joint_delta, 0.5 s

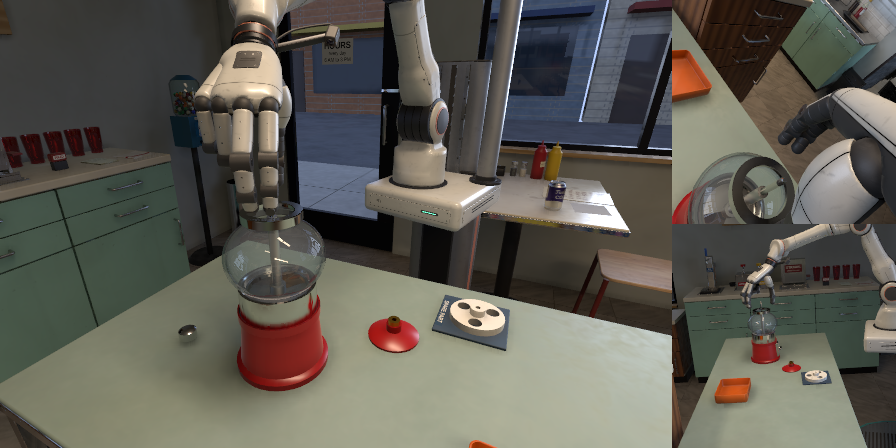R joints 0 18 91 20 53 -73, 703 107 307, 1 1 -100, 76 65 2, 108, tips 21 1 177, 34 131 178, 9 131 178, -14 57 94, -30 55 85. Torso joints 589. Base. Camera 1019 505 450, -70 -61 -38, -65 76 -1

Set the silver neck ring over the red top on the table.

R500508520525472485500t500500500i500500500m500500500r500500500l500500500 B500500500
